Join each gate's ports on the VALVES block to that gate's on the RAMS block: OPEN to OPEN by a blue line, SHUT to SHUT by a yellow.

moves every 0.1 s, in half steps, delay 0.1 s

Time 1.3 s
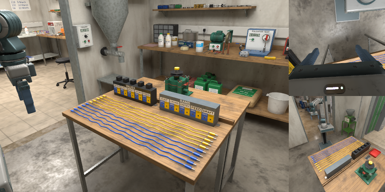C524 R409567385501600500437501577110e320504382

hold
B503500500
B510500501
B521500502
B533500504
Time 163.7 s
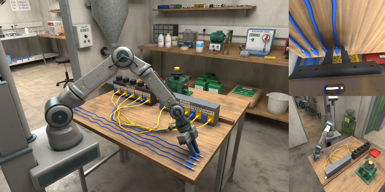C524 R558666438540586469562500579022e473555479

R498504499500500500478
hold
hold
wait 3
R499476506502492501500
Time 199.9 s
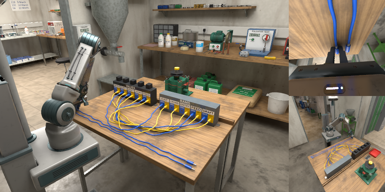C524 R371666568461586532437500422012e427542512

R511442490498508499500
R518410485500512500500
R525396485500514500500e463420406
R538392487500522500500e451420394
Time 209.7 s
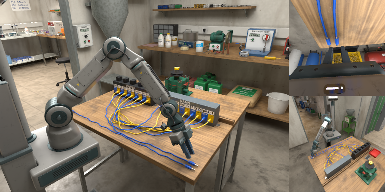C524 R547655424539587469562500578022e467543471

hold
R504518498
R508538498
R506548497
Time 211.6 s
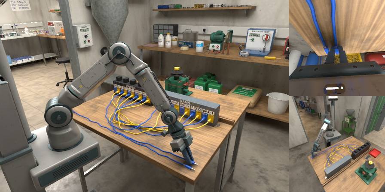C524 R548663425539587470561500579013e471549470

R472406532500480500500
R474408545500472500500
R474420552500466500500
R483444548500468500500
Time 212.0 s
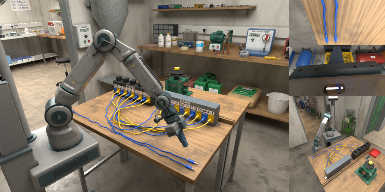C524 R542644432544587476548500588000e458534468

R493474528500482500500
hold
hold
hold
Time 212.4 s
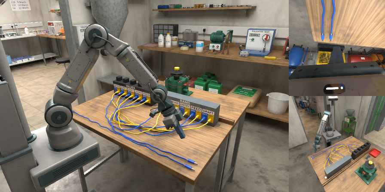C524 R541639437547587481537500593000e451528465

R501502498500502500510
R510518487500508500508
R519536476500514500516
R530554462500522500500
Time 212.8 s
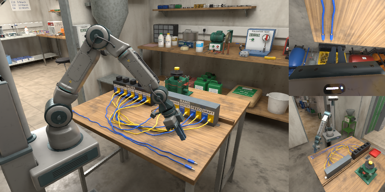C524 R542641436546587480541500591006e452529466

R535562456500526500516
R531556460500524500500
R523542469500518500500
R512522484
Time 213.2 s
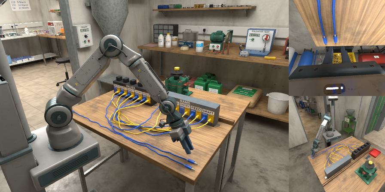C524 R548653428542587473555500584022e464540468

R504508493
hold
hold
hold
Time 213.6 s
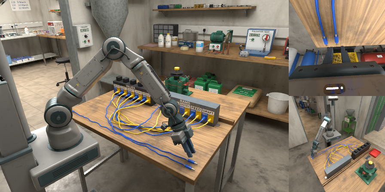C524 R549655426541587472557500582022e467543468

hold
R496520502
R495538504
R496548502
R497542501
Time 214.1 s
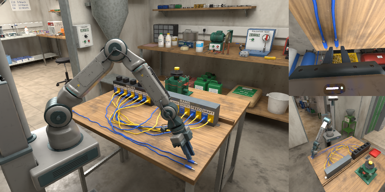C524 R549660427541587472557500582022e468544469

R497532501
R499520502
R500508500
hold
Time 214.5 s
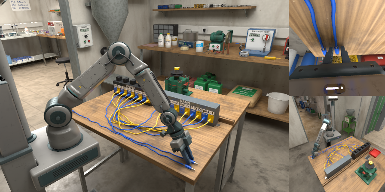C524 R548666427541587472557500582022e471548468

R500504500500500500478
hold
hold
hold
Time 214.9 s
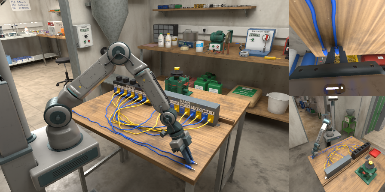C524 R548666427541587471557500582012e472548468

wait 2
R495474509500496500500
R486444515500492500500
R477412524500486500500
R473402535502478501500
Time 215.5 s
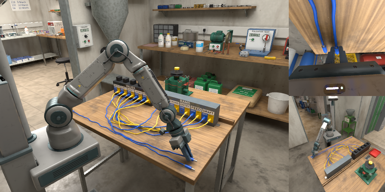C524 R547660428542586472555500584012e468544469

R473406547502470501500
R474420556500464500500
R478440561500460500500
R483458564500460500500
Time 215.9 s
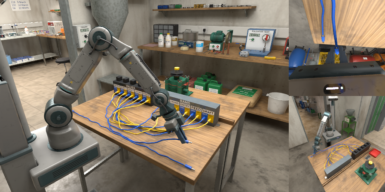C524 R541642437547586481537500593012e453529465

R485466561500460500500
R486470564500460500500
R486470564502458501500
R486472564502460501500
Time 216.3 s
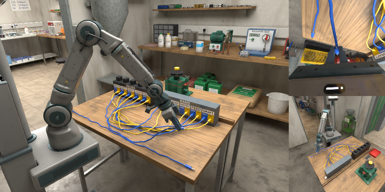C524 R538634450550586495509501600012e444523458

R485478568502460501500
R484484574500460500500
R485494581500460500500
R483502588500460500500
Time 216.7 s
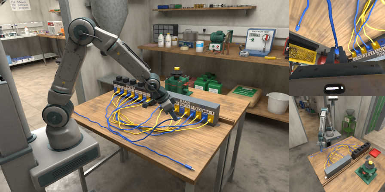C524 R535629464549587509481500598012e440520451

R483514597502460501500
R483522604502460501500
R483534608500462500500
R483542608500464500500
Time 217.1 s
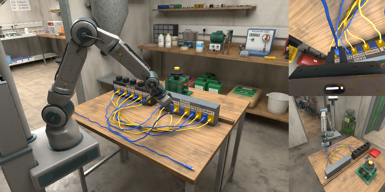C524 R531631484544587523454500589012e443522450

R483548608500466500500
R485548605502470501500
R485550605503470499500
R489550602501472498500
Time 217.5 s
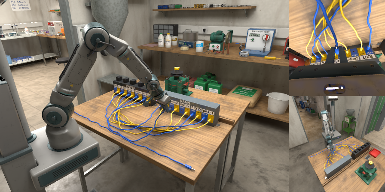C524 R528641506537587533434500575012e452528455

R502552592500478500500
R514550583500486500500
R525544564500492500500
R526536546
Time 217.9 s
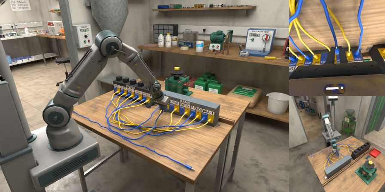C524 R528651525531587539423500563012e462537463

R519520523
R508508507
hold
hold
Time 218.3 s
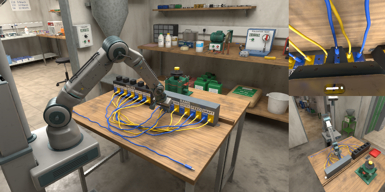C524 R532656532531587539422500562012e466542468

R507498511498500503500
R516494521495500504500
R516496524495500504500
R513498517
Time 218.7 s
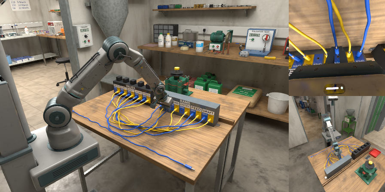C524 R533656534530588538421500562012e467543471

R512500512
R512500514
R513500517
R515500518501500498500
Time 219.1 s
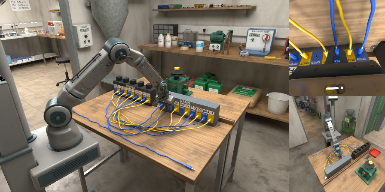C524 R536656537529588537421500562012e467545474

R519500523
R523502528
R519500523
R516498516501500498500
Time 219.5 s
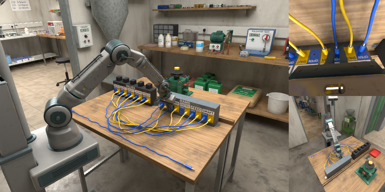C524 R538656540528589536421500562013e468548477

R509498508
R503498502
R502498501
R502498501
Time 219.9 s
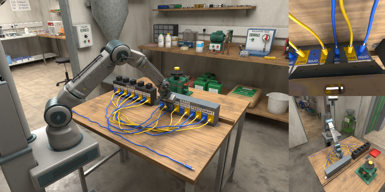C524 R538656540528589536421500562012e468548477

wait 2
R500498500
R499498497
R499498497501500498500
hold
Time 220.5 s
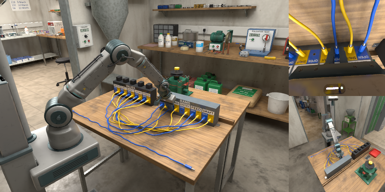C524 R538656540529589536421500562012e468547476

hold
R498498499500500500510
hold
R498498499
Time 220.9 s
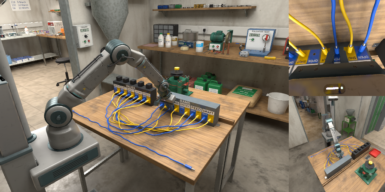C524 R538656540529588537421500562022e468547476

hold
R499496497
R490478485503500499500
R480458467504502498500
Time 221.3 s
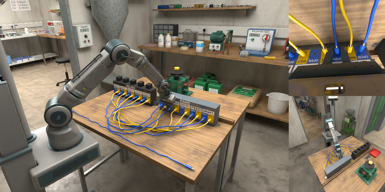C524 R538656540529588537421500562022e468547476

R477444445505508496500
R483444427502516497500
R495452409501524498500
R504462398500532500500
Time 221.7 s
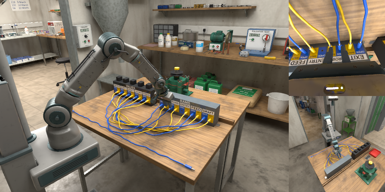C524 R534646529533587537425500566022e461537468

R510474392500536500500
R510480397500538500500
R508486403500538500500
R509490410500538500500
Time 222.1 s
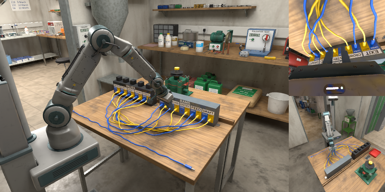C524 R535639508541586528443500582022e453529462

R509494415500540500500
R509494415499540502500
R507496418499538502500
R507498421498538499500
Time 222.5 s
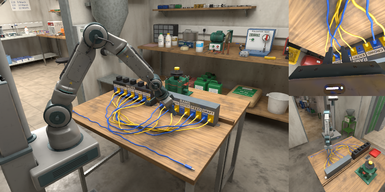C524 R537638490547587516468499595022e448526463

R507500421498540499500
R508500423500540500500
R509502422500540500500
R507504421499538502500
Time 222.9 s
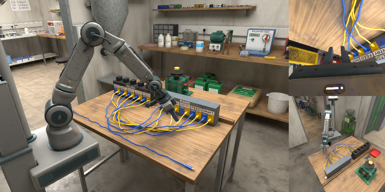C524 R539637473550586503495500600022e445525467

R506504420499538502500
R509508415500540500500
R509516410498540499500
R509522406498538499500
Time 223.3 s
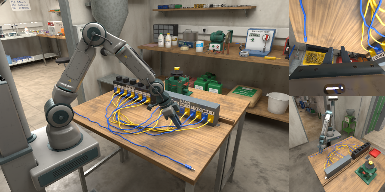C524 R540638456548587489523499597022e447527471

R509530401500538500500
R508538396500536500500
R510548397499532502500
R508552403497528501500
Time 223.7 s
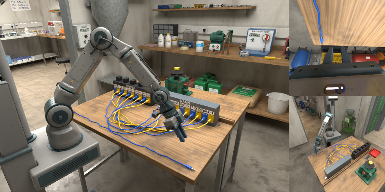C524 R542644436544587476548499588022e455533471

R507548421500522500500
R505538440500514500500
R503522467
R500508488498502499500
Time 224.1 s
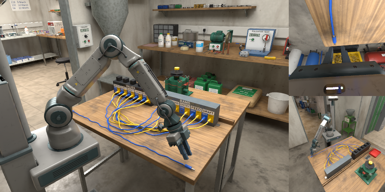C524 R544654419539587470562500579022e465541467

R499500502
hold
hold
hold
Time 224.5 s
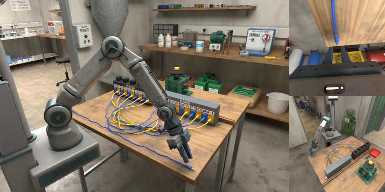C524 R544655418539587469562500578022e466541466

R499520502
R496538502
R496548502
R497542501
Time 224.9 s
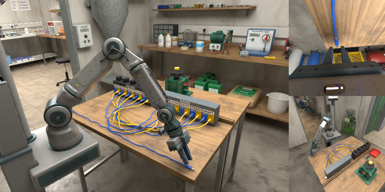C524 R543659418539587469562500578022e468543466

R499532502
R502518501
R500508500
hold
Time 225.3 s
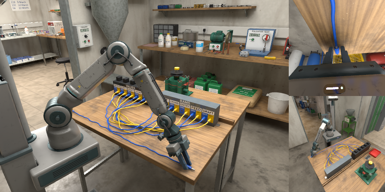C524 R543666418539586469562500578022e471547465

hold
R500504500502500501478
hold
hold
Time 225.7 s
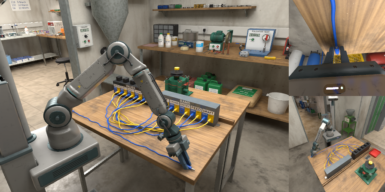C524 R543666418539586469562500578013e471547465

hold
hold
hold
R495476504500496500500
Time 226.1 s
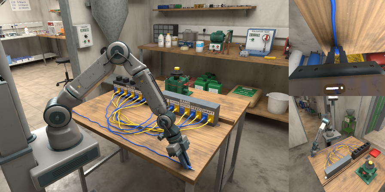C524 R543666418539587469562500578012e471547465

R489446510500492500500
R484414519500486500500
R482402527500480500500
R485404538500472500500
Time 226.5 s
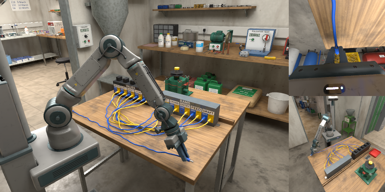C524 R541653421541587472556500583012e465540464

R485414545500466500500
R490434552500462500500
R495452555502462501500
R498466555502462501500
